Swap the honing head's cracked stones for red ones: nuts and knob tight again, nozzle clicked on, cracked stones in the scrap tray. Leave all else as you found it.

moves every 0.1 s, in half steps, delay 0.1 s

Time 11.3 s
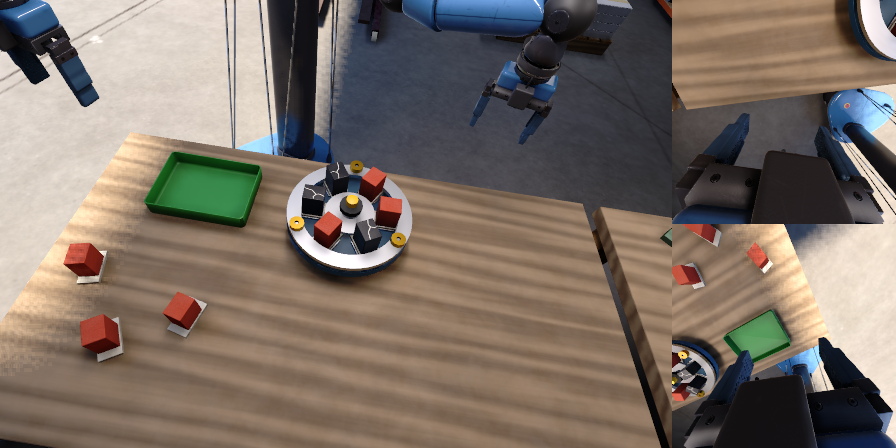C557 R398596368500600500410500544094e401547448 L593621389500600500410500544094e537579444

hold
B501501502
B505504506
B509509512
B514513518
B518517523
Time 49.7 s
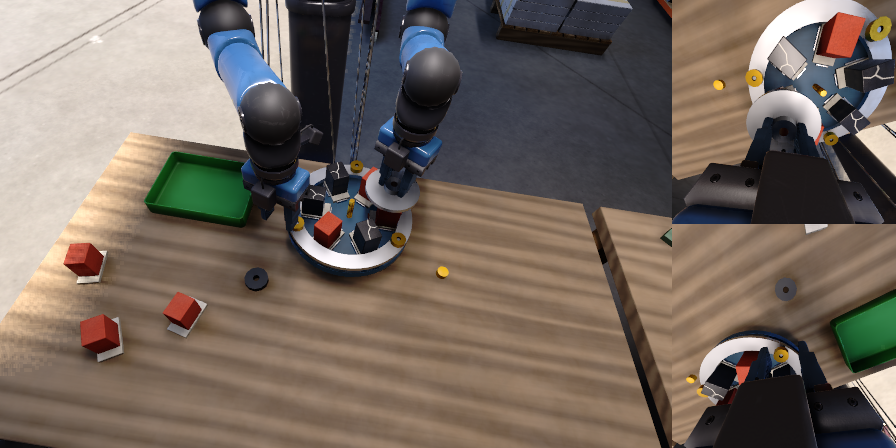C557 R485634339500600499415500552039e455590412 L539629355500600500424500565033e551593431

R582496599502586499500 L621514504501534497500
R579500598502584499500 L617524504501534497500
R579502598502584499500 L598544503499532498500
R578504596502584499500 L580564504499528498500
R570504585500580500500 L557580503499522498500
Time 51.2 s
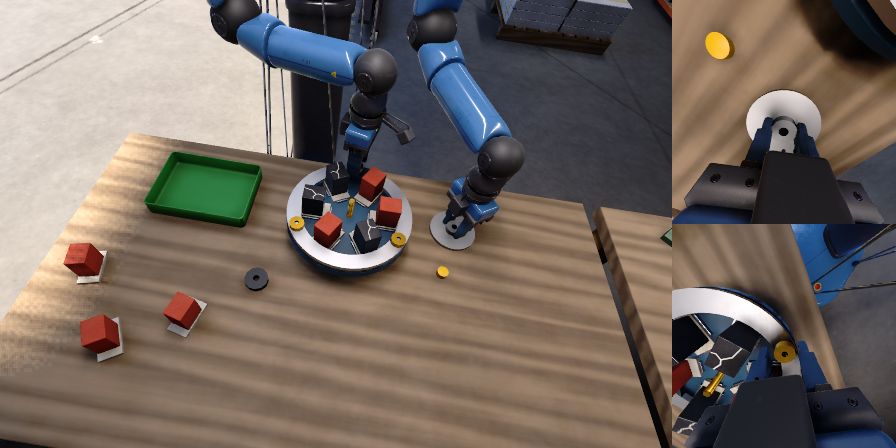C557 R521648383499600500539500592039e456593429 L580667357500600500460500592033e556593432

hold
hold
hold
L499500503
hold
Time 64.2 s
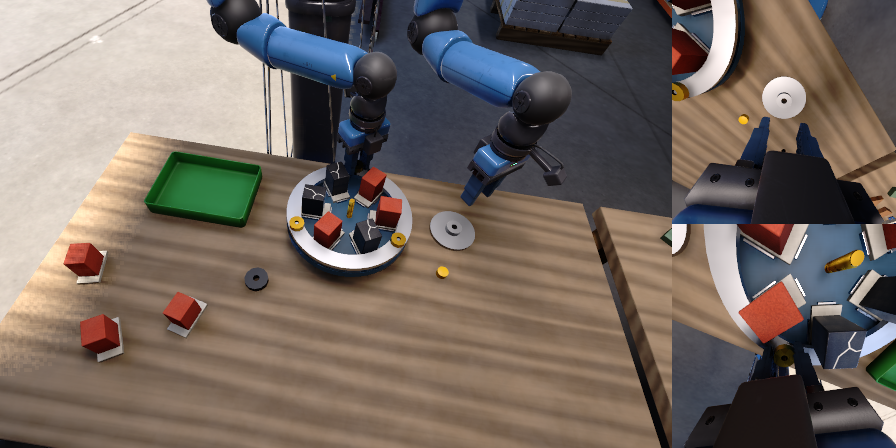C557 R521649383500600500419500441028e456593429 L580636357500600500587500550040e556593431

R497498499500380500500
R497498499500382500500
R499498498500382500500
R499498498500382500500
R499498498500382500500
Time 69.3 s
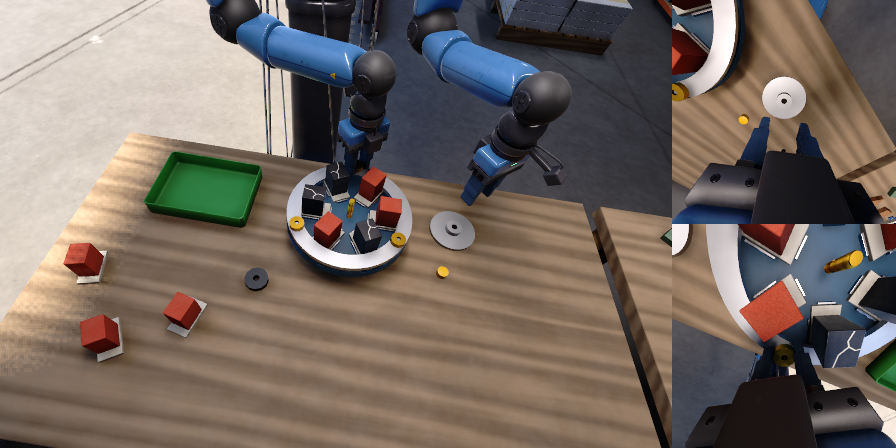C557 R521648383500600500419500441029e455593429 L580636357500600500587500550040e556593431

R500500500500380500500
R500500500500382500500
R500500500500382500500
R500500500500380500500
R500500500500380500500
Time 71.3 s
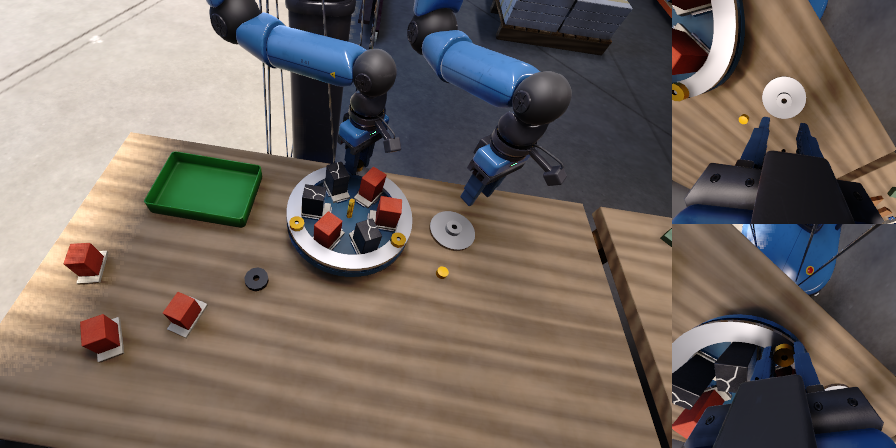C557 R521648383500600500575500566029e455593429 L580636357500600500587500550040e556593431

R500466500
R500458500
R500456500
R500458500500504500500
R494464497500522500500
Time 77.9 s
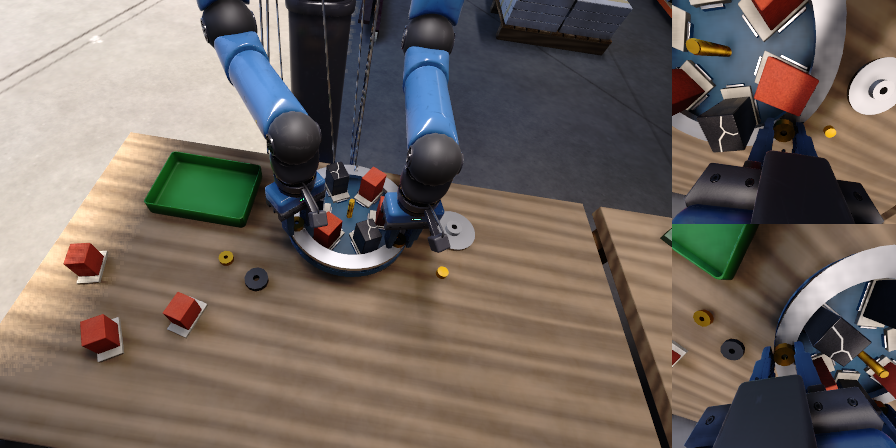C557 R490649343500600500579499561028e455591415 L540649336500600500600500509028e550590415

hold
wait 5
R500500500500450500500 L502500499500450500500
R500500500500400500500 L502500499500400500500
R500500500500382500500 L502498499500382500500
R498500501500382500500 L500498500500382500500
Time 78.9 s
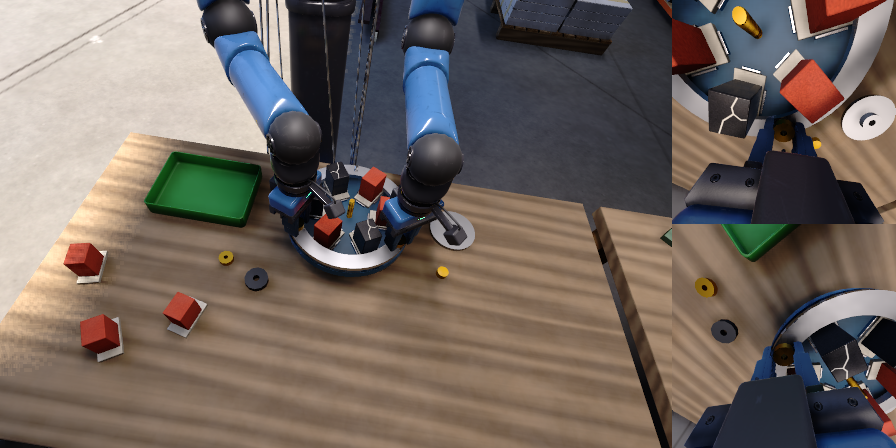C557 R490649343500600500542500591028e455591415 L540649336500600500584500554028e550590415

R497500499500382500500 L500498500500382500500
R499500498500382500500 L500498500500382500500
R499500498500382500500 L500498500500382500500
R499500498500382500500 L500498500500382500500
R499500498500382500500 L499498498500382500500
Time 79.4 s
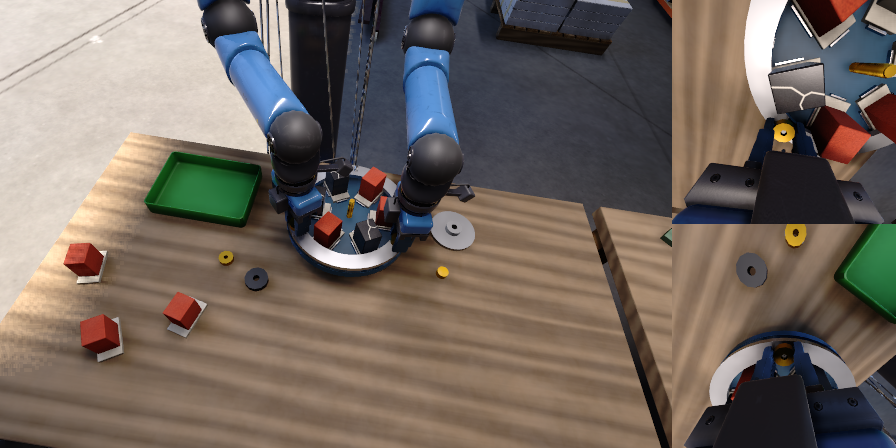C557 R490649343500600500437500577028e455591415 L540649336500600500488500599028e550590415

R499500498500382500500 L499498498500382500500
R499500498500382500500 L501498497500380500500
R499500498500382500500 L501498497500380500500
R501500497500382500500 L501498497500382500500
R501500497500380500500 L501498497500382500500
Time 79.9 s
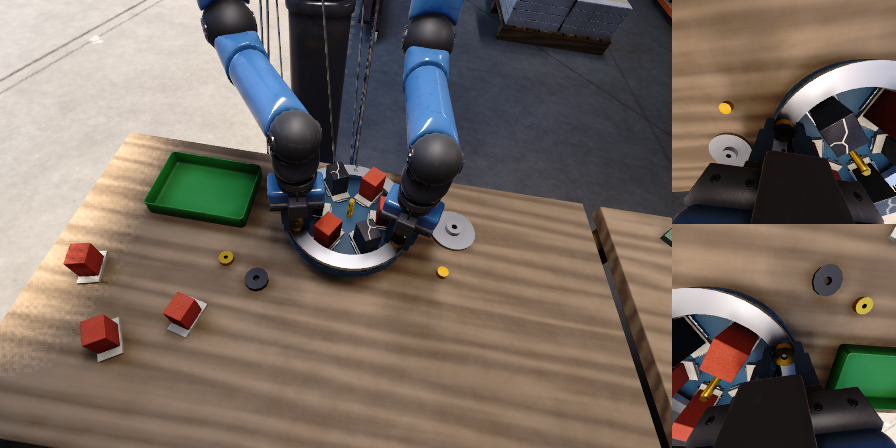C557 R490649343500600500403500477028e455591415 L540649336500600500405500532028e550590415

R501500497500380500500 L501498497500382500500
R501500497500382500500 L501498497500382500500
R501500497500382500500 L501498497500380500500
R501500497500382500500 L503498496500380500500
R502500499500382500500 L503498496500382500500
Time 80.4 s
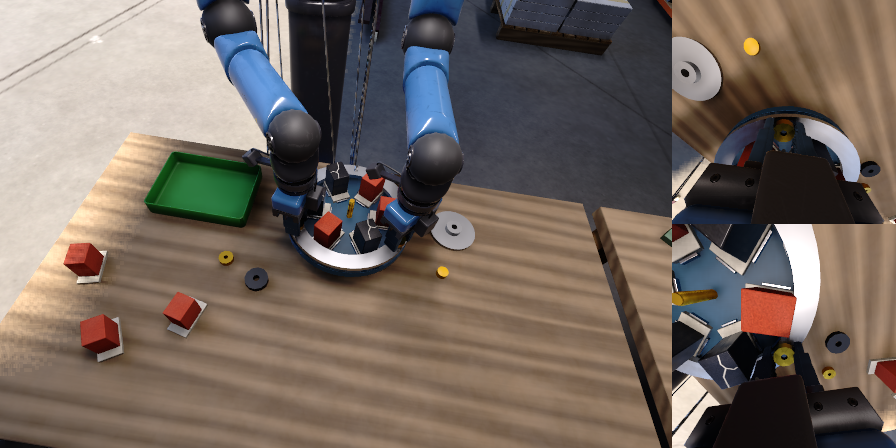C557 R489649343500600500479500402028e455591415 L540649336500600500430500429028e550590415

R502500499500380500500 L503498496500382500500
R502500499500382500500 L504498498499382498500
R502500499500382500500 L504498498499380498500
R500500500500382500500 L504498498500380500500
R500500500500380500500 L504498498500382500500
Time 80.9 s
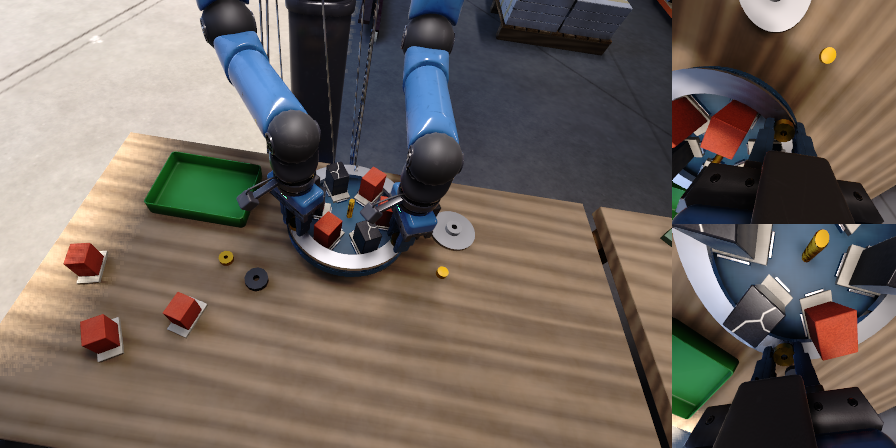C557 R490649343500600500579500438028e455591415 L540649336500600500534500406028e550590415

R500500500500382500500 L504498498500382500500
R500500500500390500512 L502498499500390500512
R500500500500430500500 L502498499500430500500
hold
R500500500500496500500
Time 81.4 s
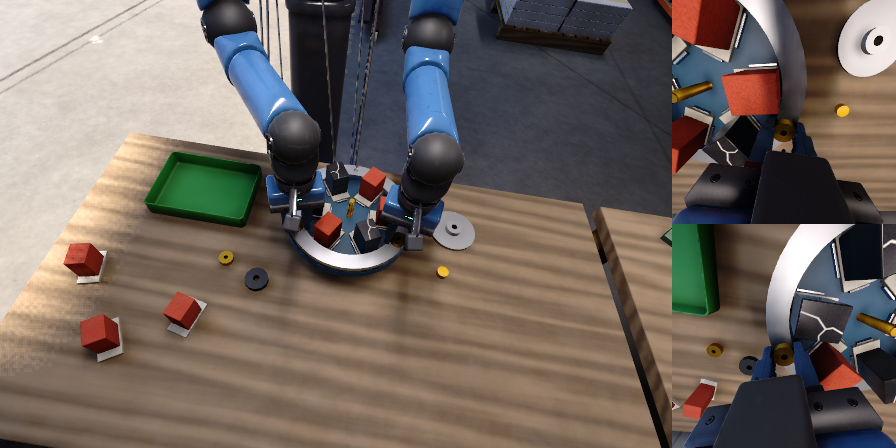C557 R490649343500600500598499520029e455591415 L540649336500600500594500465028e550590415

hold
L501500502
hold
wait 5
L498500501
hold
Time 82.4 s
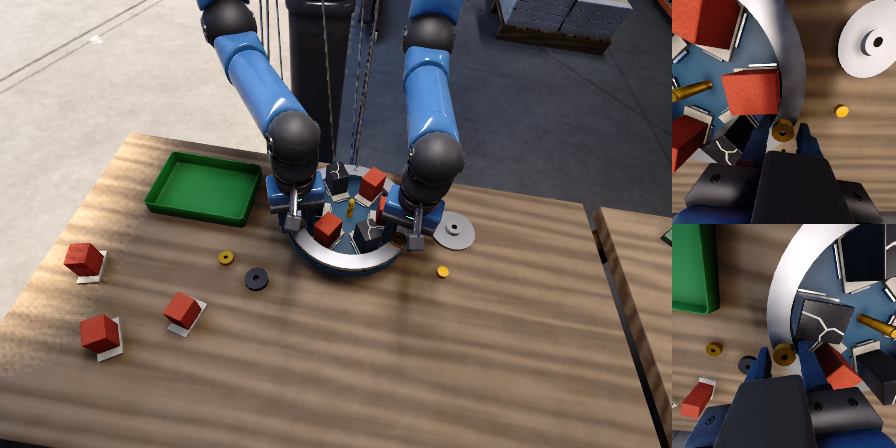C557 R490649343500600500598499520040e455591415 L540649336500600500593500464040e550590415

hold
hold
R500498500501550502500 L500500500502548499500
R500498500501600502500 L500500500502598499500
R500500500498616501500 L502500499500616500500
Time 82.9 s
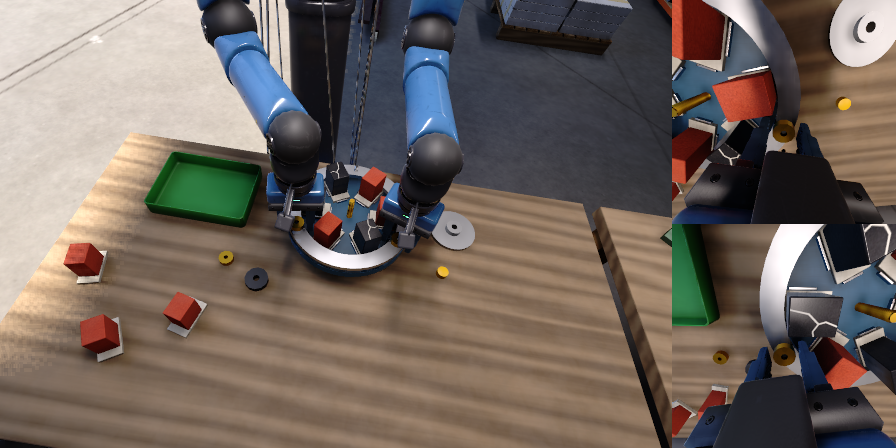C557 R490649343500600501600500495040e455591415 L540649336500600500581500442040e550590415

R501500502498618501500 L500500500500618500500
R501500502500620500500 L500498500500620500500
R500498500500618500500 L500498500500618500500
R500498500500618500500 L500500500498618501500
R500500500500618500500 L500500500500618500500
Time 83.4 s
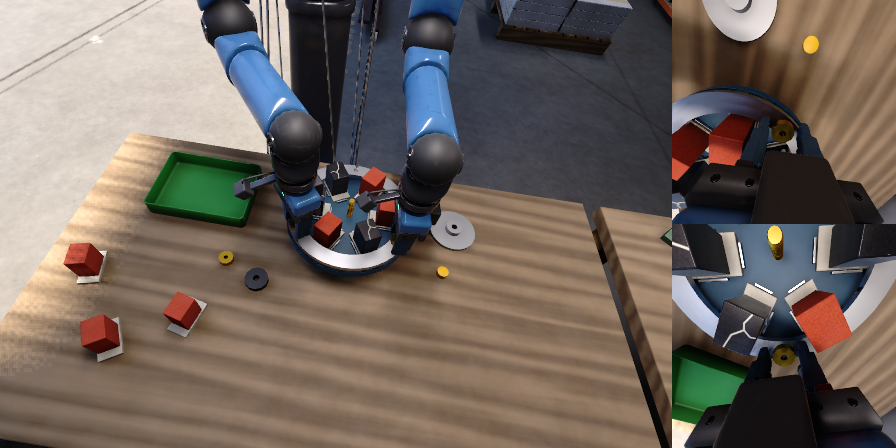C557 R490649343500600500539500408040e455591415 L540649336500600500484500401040e550590415

R500500500500620500500 L501500502500620500500
R500500500500618500500 L500498500500620500500
R500500500500618500500 L500500500500618500500
R500500500500618500500 L500500500500618500500
R500498500500620500500 L500500500500618500500
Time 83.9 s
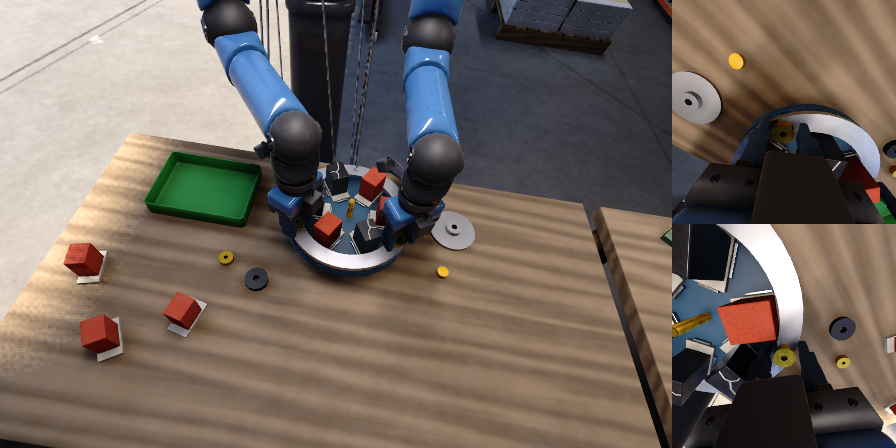C557 R490649343500600500434500425040e455591415 L540649336500600500404500472040e550590415

R500498500500618500500 L498498501500618500500
R498500501500618500500 L498498501500618500500
R498500501500618500500 L500500500500618500500
R500500500500618500500 L500500500500620500500
R500500500500618500500 L500500500500618500500
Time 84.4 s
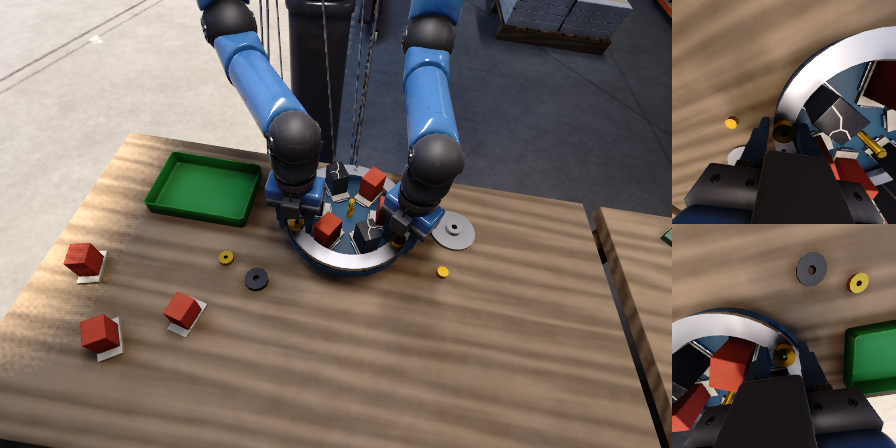C557 R490649343500600500404500527040e455591415 L540649336499600500433499575040e550590415

R501500502498618501500 L501500502500618500500
R501498502498612501477 L501498502499610498477
R500498500500570500500 L500498500499568498500
L500500500500526500500
L500500500
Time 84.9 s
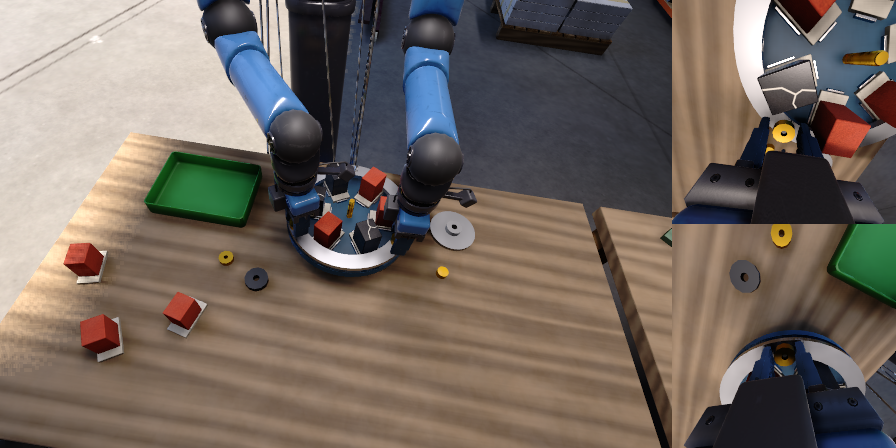C557 R490649343500600500458500591029e455591415 L540649336500600500514500599040e550590415

R500500500499500498500
hold
R500500500500492500500 L500500500500490500500
R500500500500450500500 L500500500500450500500
R500500500500406500500 L500500500500406500500
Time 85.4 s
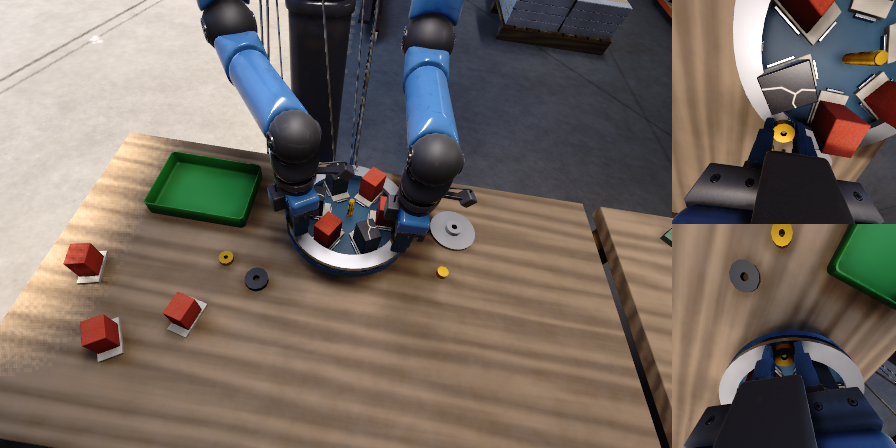C557 R490649343500600500452500588029e455591415 L540649336500600501507499600029e550590415

R500500500500386500500 L499500498500386500500
R500500500500382500500 L499500498500382500500
R500500500500380500500 L499500498500380500500
R500500500500380500500 L499500498500380500500
R500500500500382500500 L499500498500382500500
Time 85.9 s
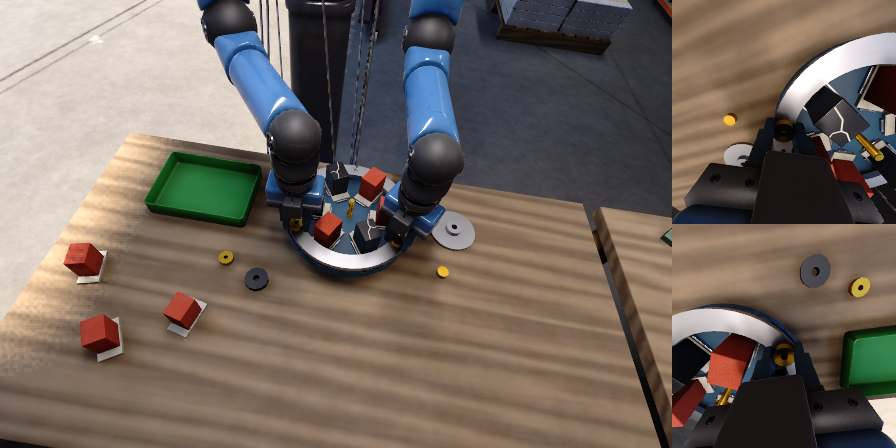C557 R490649343500600500400500499029e455591415 L540649336500600500415500553029e550590415

R500500500500382500500 L499500498500382500500
R500500500500382500500 L501500497500382500500
R500500500500382500500 L501500497500382500500
R500500500500380500500 L501500497500380500500
R500500500500380500500 L501500497500380500500
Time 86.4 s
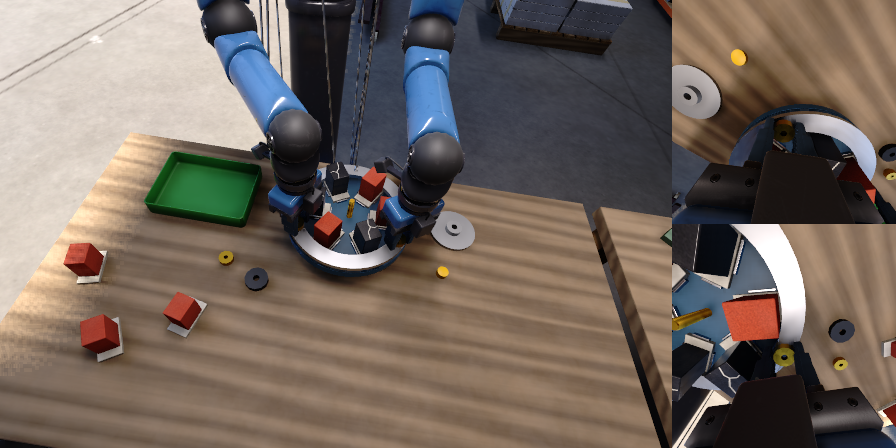C557 R490649343500600500457500410029e455591415 L540649336500600500415500447029e550590415

R500500500500382500500 L501500497500380500500
R500500500500382500500 L502500499500382500500
R500500500500380500500 L502500499500382500500
R500500500500382500500 L502500499500382500500
R499500498500382500500 L502500499500380500500
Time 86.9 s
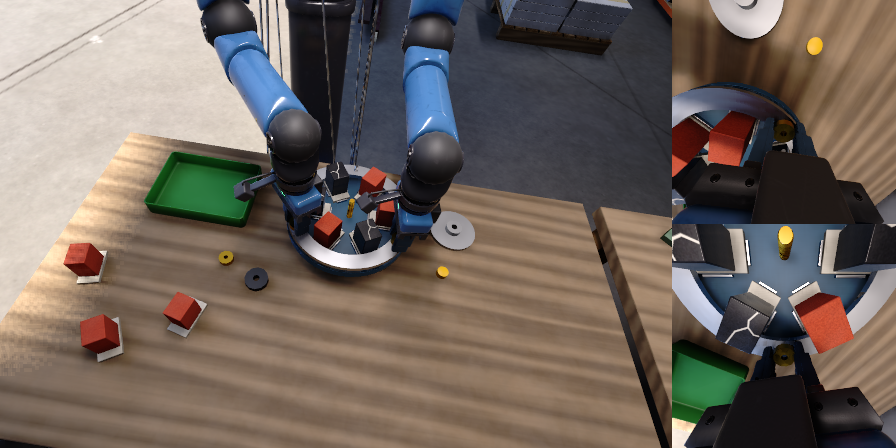C557 R490648343500600500563500422029e455591415 L540649336500600500511500401029e550590416

R499500498500382500500 L502500499500380500500
R499500498500380500500 L500500500500382500500
R499500498500388500511 L500500500500390500511
R499500498500432500500 L500500500500430500500
R500500500500476500500
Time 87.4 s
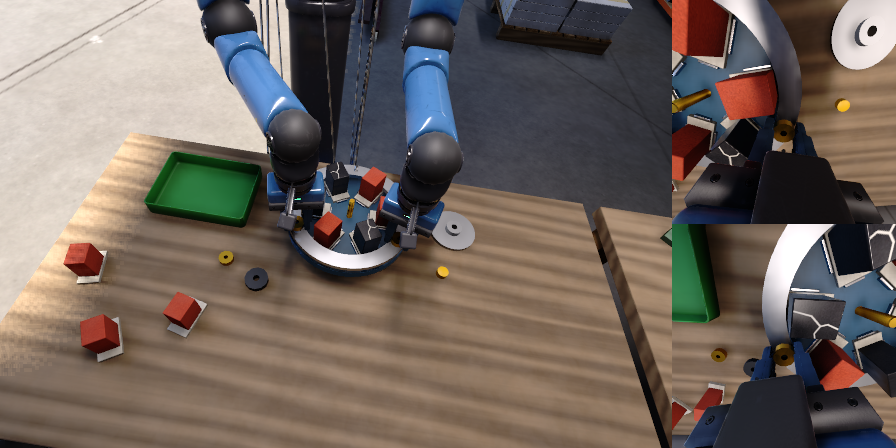C557 R490648343500600500599500516029e455591415 L540649336501600500592499460029e550590415

hold
hold
hold
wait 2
R499500498500550500500 L502498499501550502500
R499500498500600500500 L503498501501600502500
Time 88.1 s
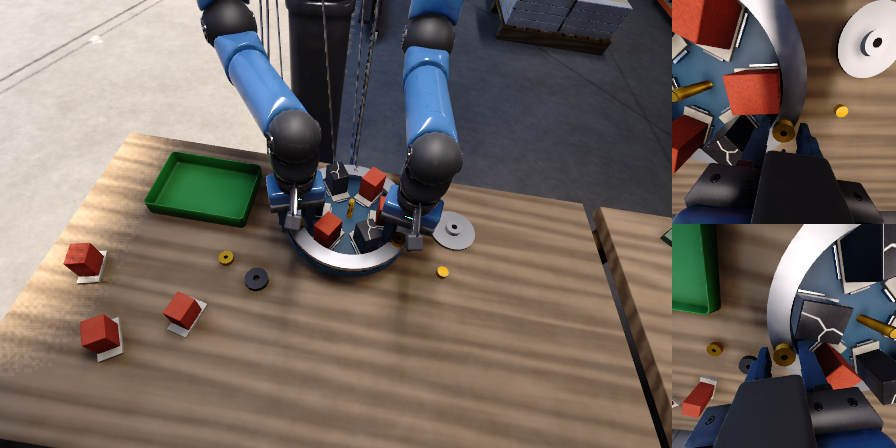C557 R490649343500600500598500520040e455591415 L540649336501600500593499464040e550590415

R502500499500616500500 L500498500500616500500
R500498500501618502500 L498500501500618500500
R500498500501618502500 L500500500500618500500
R500500500500618500500 L500500500500618500500
R500500500500620500500 L500500500500618500500
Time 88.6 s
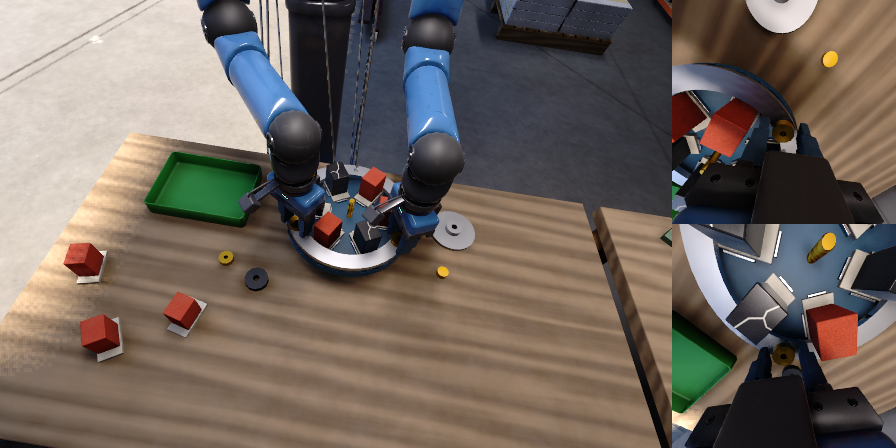C557 R490648343500600501567501426040e455591415 L540649336500600500517500401040e550590415

R500500500500620500500 L500498500500618500500
R500500500500618500500 L500498500500618500500
R501500502500618500500 L500500500500620500500
R501498502500618500500 L500500500500620500500
R500498500500618500500 L501500502500618500500
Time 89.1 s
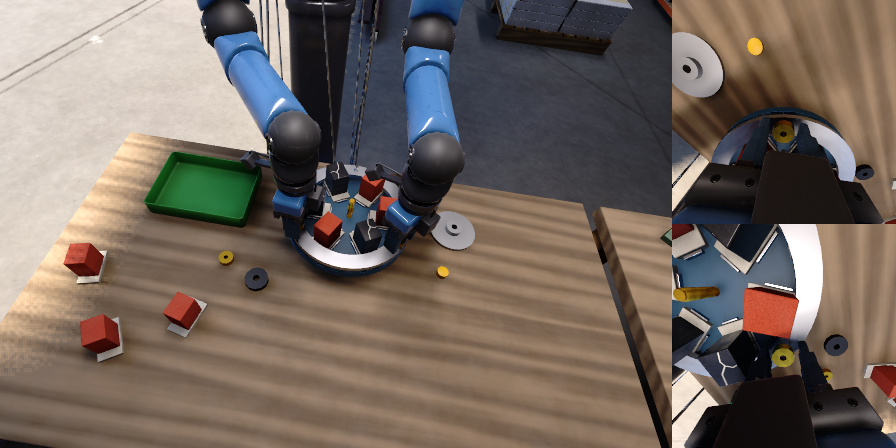C557 R490649343500600500462501407040e455591415 L540649336500600500418500442040e550590415

R500500500500618500500 L501500502500618500500
R500500500500618500500 L500500500500618500500
R500500500500618500500 L500498500500618500500
R500500500500620500500 L500498500500620500500
R498500501500620500500 L500500500500620500500
